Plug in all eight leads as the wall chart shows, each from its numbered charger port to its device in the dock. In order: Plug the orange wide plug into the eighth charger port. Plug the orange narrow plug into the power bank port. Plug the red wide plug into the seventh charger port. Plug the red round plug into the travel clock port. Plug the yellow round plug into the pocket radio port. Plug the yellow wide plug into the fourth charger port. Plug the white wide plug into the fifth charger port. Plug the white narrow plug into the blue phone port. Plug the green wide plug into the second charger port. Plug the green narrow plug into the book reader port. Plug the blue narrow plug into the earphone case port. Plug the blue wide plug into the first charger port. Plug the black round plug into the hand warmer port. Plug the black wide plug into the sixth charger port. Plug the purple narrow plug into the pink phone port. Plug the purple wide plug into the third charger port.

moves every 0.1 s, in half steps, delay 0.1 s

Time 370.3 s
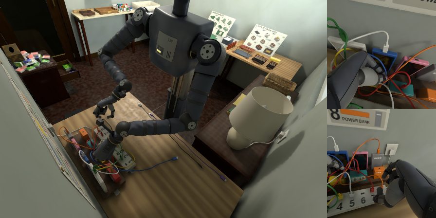C546 R436677392495587451403484482015t518525606i517568608m506544574r490540566l479539560e422632489 L435688346446578531528481594000t515461626i517450625m507457574r490460566l479461560e548646371

Lt500483495i502512496m500500497r500500497l500500497
Lm500500497l501500497
Lm500500497r500500497
Lm500500497r500500497l501499498
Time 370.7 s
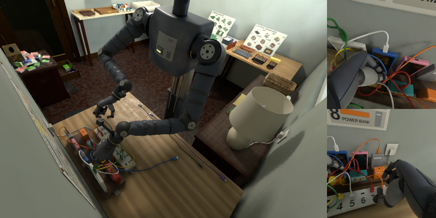C546 R436677392495587451403484482015t518525606i517568608m506544574r490540566l479539560e422632489 L436688346446578531528481594000t515459626i517450625m507457571r490460563l479461557e548646371

Lt501485495m500500497l500500498
Li503513495m500500497r500500497l500500498
Lt501487496i502511496r500500498
L500500498t500498498i499501499m500500502r500500501l500500501
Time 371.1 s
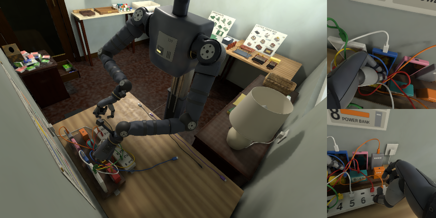C546 R436677392495587451403484482015t518525606i517568608m506544574r490540566l479539560e422632489 L436688346446578531528481594000t515458626i519449626m507457567r490460560l479460554e548646371

L498500496t500511499i496488500m500500506l500500503
L498500496t501512499i497482501m499500506r500499505l500500503
Lt500514499i498485500m499500504r500500504l500500503
L500500498r500499503
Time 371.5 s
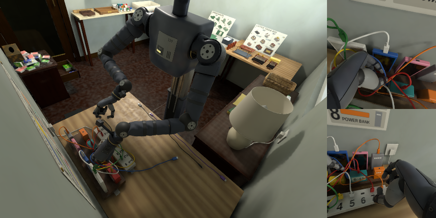C546 R436677392495587451403484482015t518525606i517568608m506544574r490540566l479539560e422632489 L435688345446578531528481594007t515468625i515436626m506457573r490460563l478460557e548646371

Lt500505500m500500501r500500502
Li500499500l500500501
hold
hold
